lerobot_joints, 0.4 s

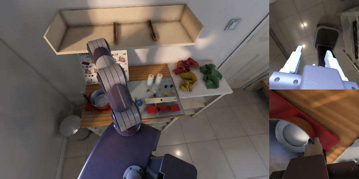R joints 41 47 28 92 24 17 -40, 355 -410 97, 5 11 -99, -40 -91 -12, 3. L joints 17 -8 29 135 0 24 -17, 261 249 293, 0 0 -100, 0 -100 0, 60. Torso joints 835. Base. Head -67 58. Camera -31 -65 896, 21 -48 -85, -92 -40 0
{"right_j1.pos": 40.9, "right_j2.pos": 46.9, "right_j3.pos": 27.7, "right_j4.pos": 92.1, "right_j5.pos": 23.8, "right_j6.pos": 16.5, "right_j7.pos": -40.0, "right_grip.pos": 3, "left_j1.pos": 17.0, "left_j2.pos": -7.6, "left_j3.pos": 28.9, "left_j4.pos": 135.1, "left_j5.pos": 0.1, "left_j6.pos": 23.6, "left_j7.pos": -17.1, "left_grip.pos": 64, "t1.pos": 834.7, "forward.pos": 0.0, "left.pos": 0.0, "turn_left.pos": 0.0, "pan.pos": -66.5, "tilt.pos": 58.0}

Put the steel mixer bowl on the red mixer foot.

{"right_j1.pos": 40.9, "right_j2.pos": 47.1, "right_j3.pos": 27.5, "right_j4.pos": 92.0, "right_j5.pos": 23.5, "right_j6.pos": 16.7, "right_j7.pos": -39.6, "right_grip.pos": 28, "left_j1.pos": 17.0, "left_j2.pos": -7.5, "left_j3.pos": 28.9, "left_j4.pos": 135.1, "left_j5.pos": 0.1, "left_j6.pos": 23.6, "left_j7.pos": -17.1, "left_grip.pos": 64, "t1.pos": 834.8, "forward.pos": 0.1, "left.pos": 0.1, "turn_left.pos": 0.0, "pan.pos": -66.4, "tilt.pos": 58.0}
